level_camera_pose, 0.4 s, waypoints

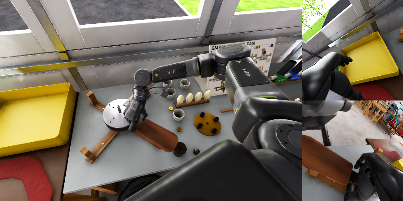R -51 553 285, 10 99 -9, -56 -2 -83, 27, tips 16 18 107, 16 77 108, 6 44 74, -10 40 65, -21 39 59. L -522 325 161, 0 100 0, 47 0 -88, 96, tips 15 12 123, 21 -106 124, 4 -106 125, -13 -107 122, -28 -104 102. Base. Head -28 52. Camera 650, 0 79 61, 100 0 0
R487638321510599491444498417027t500500500i500500500m500500500r500500500l500500500 L370581290500600500547500412096t500500500i500500500m500500500r500500500l500500500 B500500500 E500500

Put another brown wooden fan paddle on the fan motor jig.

R499623323510599492449498414027i499501500r500500501 L369581290500600500547500412096 E501500
